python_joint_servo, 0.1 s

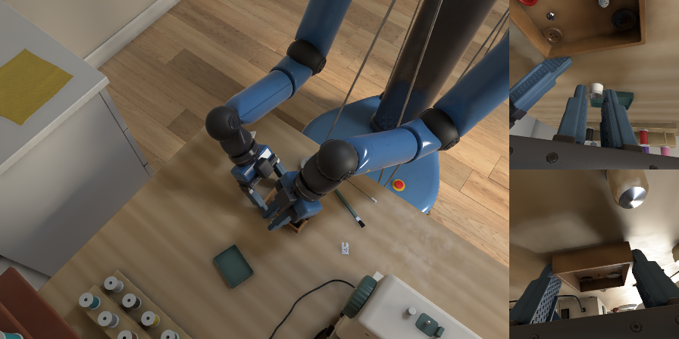R joints 0 24 87 42 -105 -77, 570 -71 24, 0 64 -77, -100 0 0, 80. L joints -23 25 95 3 -85 -4, 637 -28 67, 51 -27 -82, 46 89 -1, 20. Torso joints 525. Camera 878 144 916, -33 -30 -90, -63 78 -3
right.servo_j([-0.003, 0.410, 1.511, 0.725, -1.835, -1.343])
right.gripper.move(0.080)
left.servo_j([-0.395, 0.432, 1.656, 0.049, -1.477, -0.065])
left.gripper.move(0.020)
torso.move(0.525)

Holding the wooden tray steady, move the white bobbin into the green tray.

right.gripper.move(0.077)
left.servo_j([-0.373, 0.548, 1.454, 0.017, -1.389, -0.017])
left.gripper.move(0.018)
